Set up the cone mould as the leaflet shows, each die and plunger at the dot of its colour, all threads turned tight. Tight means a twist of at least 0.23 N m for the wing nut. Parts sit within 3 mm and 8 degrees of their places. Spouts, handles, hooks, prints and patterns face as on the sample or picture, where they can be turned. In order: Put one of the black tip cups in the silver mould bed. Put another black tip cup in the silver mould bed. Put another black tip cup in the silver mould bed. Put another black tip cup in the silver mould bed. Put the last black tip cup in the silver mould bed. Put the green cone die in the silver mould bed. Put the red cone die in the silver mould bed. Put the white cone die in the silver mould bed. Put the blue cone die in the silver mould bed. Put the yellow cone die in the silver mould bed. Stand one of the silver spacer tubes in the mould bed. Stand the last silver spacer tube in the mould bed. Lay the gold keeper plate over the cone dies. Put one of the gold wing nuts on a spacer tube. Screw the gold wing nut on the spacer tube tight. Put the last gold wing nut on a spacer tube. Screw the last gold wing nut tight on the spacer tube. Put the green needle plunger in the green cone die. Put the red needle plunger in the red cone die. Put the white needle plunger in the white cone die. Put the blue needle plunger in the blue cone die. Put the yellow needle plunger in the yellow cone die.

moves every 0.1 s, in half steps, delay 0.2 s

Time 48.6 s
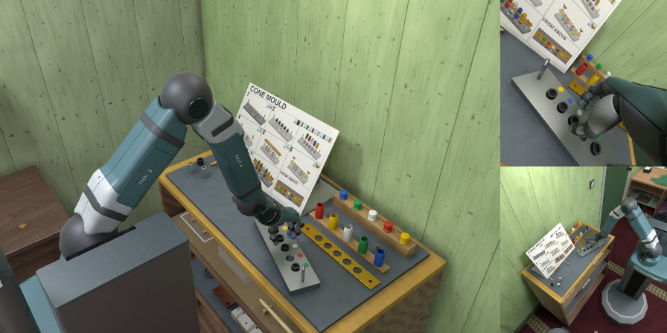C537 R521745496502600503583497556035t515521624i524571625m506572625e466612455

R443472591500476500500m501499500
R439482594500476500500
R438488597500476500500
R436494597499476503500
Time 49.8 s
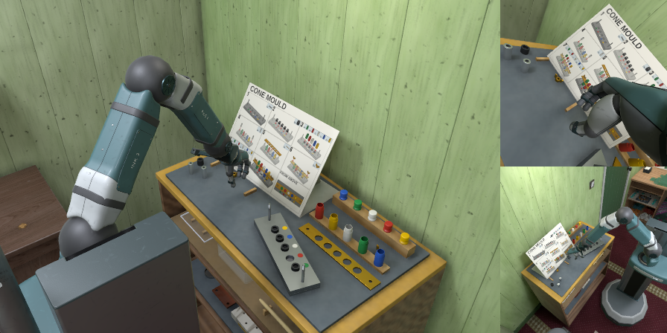C537 R485738551500600500547500588034t515522624i524571625m507571625e449617477

R437516593502482499500
R438518590500484500500
R439520592500484500500
R439522592502486499500
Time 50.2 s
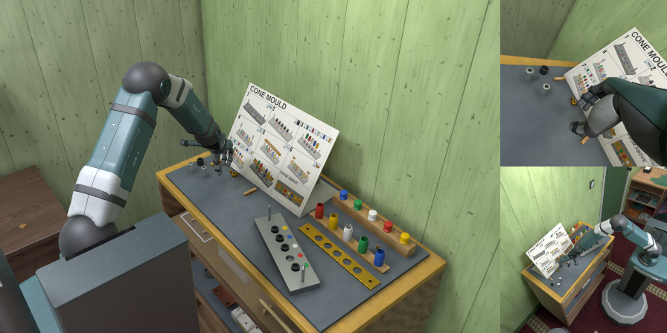C537 R473741570500600500536500593034t515522624i524571625m507571625e444626486

R440526590502486499500
R441530587500486500500
R446532582500488500500
R459532563502492499500
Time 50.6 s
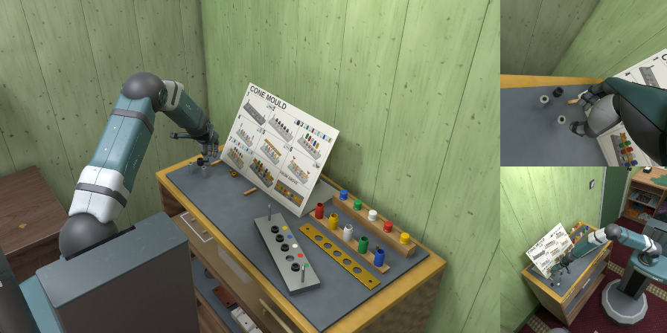C537 R461746589500600500526500597034t515522624i524571625m507571625e439639496

R473528540502494499500
R487516519
R494506506
hold
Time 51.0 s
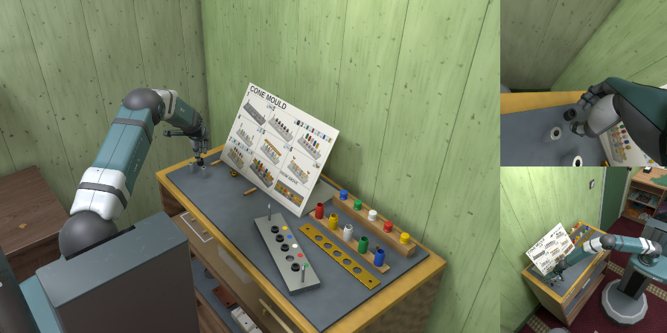C537 R453752600500600499520501598034t515522624i524571625m507571625e437649501

hold
R500510500
R500520500t500505500i500496500m500496500
R500526500
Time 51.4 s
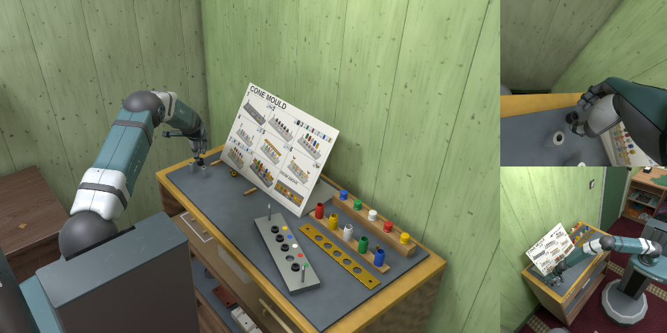C537 R453752601500600500520500598034t515522624i524571625m507571625e436649501

R500522500t500505500i500496500m500496500
Rt500504500i500496500m500496500
Rt500504500i500496500m500496500
R500500500t500504500i500496500m500496500
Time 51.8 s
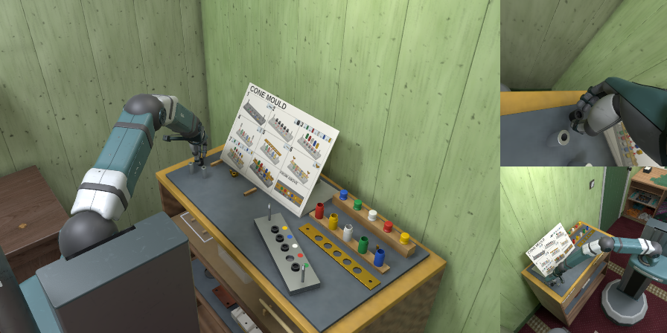C537 R453757601500600500520500598025t515527624i524567625m507567625e437652502

Rt500504500i500496500m500496500
Rt500499500i500496500m500495500
R501498497t500502499i499500500m500499500
R504480492500502500500t501509497i499498499m499498498
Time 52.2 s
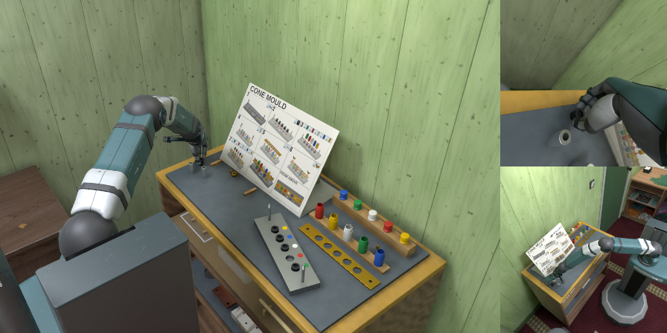C537 R453757601500600500520500598018t515530625i524563625m507562625e437652502

R510458484t501516495i499496498m499496497
R524442461500506500500t501516495i499493498m499494497
R539444436500508500500t501514496
R552452419500512500500
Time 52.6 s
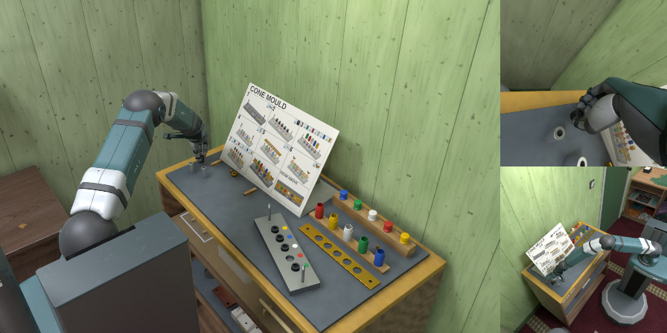C537 R455750597500600500522500598015t515533623i524563625m506562625e437644499

R556462411498512501500
R557472409498514501500
R559478406498514501500
R560484404498516501500
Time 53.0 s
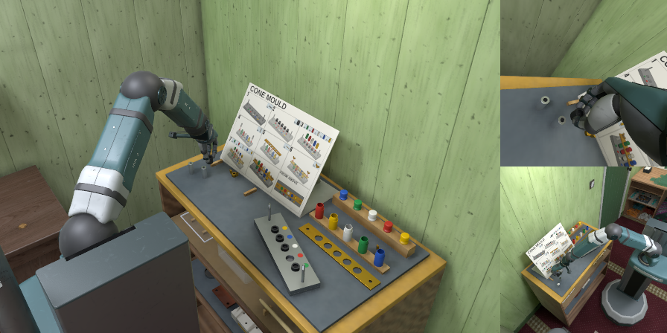C537 R466742580500600500530500595015t515533624i524563625m506562625e442629490

R562486403498516501500
R563488405500518500500
R561492406500518500500
R562494403498518501500
